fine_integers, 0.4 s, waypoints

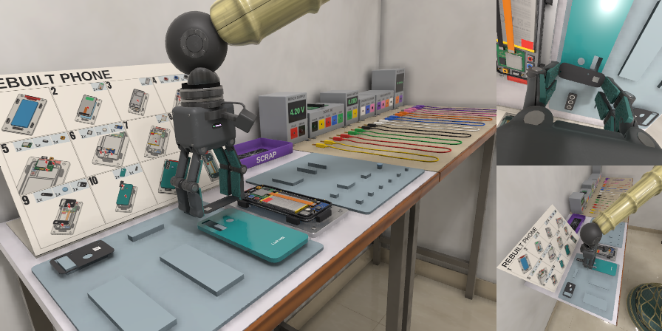R 776 -10 934, 1 0 -100, 2 100 0, 73. Camera 370 319 1140, 67 -69 -29, -73 -68 -7
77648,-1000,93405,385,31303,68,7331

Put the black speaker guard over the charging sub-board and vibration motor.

70755,-8289,93425,402,31385,25,6940
